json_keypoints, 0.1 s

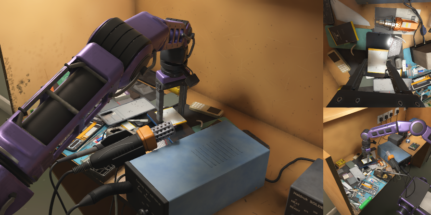R 668 193 841, 2 6 -100, -95 32 0, 56. Camera -68 -455 1493, 62 57 -54, 68 -73 1
{"arm": {"points": [665.9, 185.7, 961.2, 704.0, 180.8, 841.3, 632.1, 205.1, 841.5]}}

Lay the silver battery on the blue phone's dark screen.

{"arm": {"points": [667.4, 184.0, 956.1, 700.3, 181.4, 836.1, 637.5, 202.7, 836.7]}}
